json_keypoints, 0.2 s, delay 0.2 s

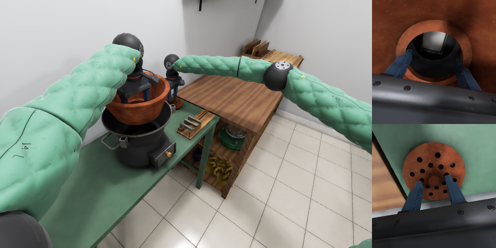R 1078 -253 54, 0 0 -100, -12 99 0, 44. L 914 72 221, 0 0 -100, -12 99 0, 80. Base. Camera 443 329 595, 50 -57 -66, -72 -69 6
{"right": {"points": [1077.8, -253.2, 173.8, 1081.9, -285.1, 53.9, 1074.5, -221.8, 53.7]}, "left": {"points": [913.8, 72.3, 340.7, 907.8, 122.0, 220.6, 919.5, 22.3, 220.8]}, "base": [0.0, 0.0, 0.000]}

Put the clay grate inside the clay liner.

{"right": {"points": [1081.2, -252.8, 151.3, 1082.3, -264.9, 31.3, 1079.8, -241.3, 31.3]}, "left": {"points": [916.6, 74.1, 269.8, 909.8, 131.1, 149.7, 923.2, 16.6, 150.0]}, "base": [0.1, 0.0, 0.000]}
